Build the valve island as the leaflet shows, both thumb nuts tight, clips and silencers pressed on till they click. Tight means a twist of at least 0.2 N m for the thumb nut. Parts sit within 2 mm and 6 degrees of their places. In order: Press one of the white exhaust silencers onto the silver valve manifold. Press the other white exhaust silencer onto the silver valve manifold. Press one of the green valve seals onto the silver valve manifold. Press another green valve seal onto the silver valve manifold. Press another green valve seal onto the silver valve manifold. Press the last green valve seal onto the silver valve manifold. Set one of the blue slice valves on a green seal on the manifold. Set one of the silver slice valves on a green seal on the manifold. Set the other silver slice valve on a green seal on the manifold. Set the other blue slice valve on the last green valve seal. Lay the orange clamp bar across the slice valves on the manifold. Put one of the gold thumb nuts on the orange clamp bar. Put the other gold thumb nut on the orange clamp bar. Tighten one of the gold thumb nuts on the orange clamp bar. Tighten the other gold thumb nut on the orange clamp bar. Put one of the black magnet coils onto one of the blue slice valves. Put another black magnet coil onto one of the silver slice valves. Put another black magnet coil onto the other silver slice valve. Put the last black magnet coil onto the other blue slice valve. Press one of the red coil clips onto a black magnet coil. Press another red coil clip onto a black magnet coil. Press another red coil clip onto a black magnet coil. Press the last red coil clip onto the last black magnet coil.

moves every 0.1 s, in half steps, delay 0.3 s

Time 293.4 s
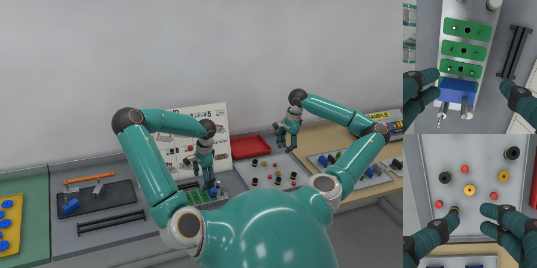C535 R600706534499600501464499593022t500480645i512519646m488519647e664661495 L511719492501600502450499586066t500542646i512459647m488459647e454634451

L373498495500460500500
L370498496499460502500
L371498494499460502500
L373498495499460502500
L373498495499462502500
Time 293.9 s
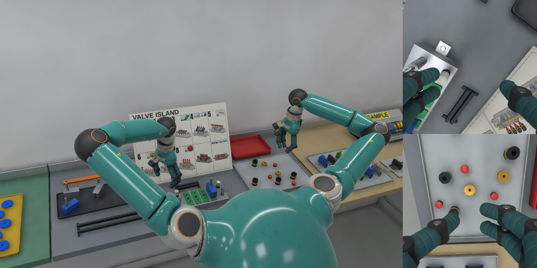C535 R600706534499600501464499593022t500480645i512519646m488519647e664661495 L476718491501600501421500562066t500542646i512459647m488459647e434641431

L375498496499462502500
L373498495499460502500
L373498495499460502500
L373498495501460503500
L373498495501460503500
